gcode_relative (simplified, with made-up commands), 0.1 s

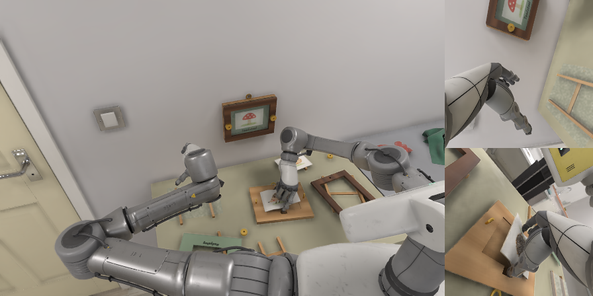R 562 123 30, -8 31 -95, -99 -14 4, 61, tips 10 -2 134, 17 103 135, 7 47 79, -11 44 70. L 532 467 197, 17 56 -81, -98 10 -14, 104, tips 9 10 133, 25 -112 135, 7 -113 135, -11 -113 131. Base. Camera -174 242 898, 76 10 -65, 10 -99 -4

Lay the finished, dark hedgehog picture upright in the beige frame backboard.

T1 G91 G1 X0.4 Y-0.1 Z0.2 A-2.2 B-0.4 C0.0 S59.2
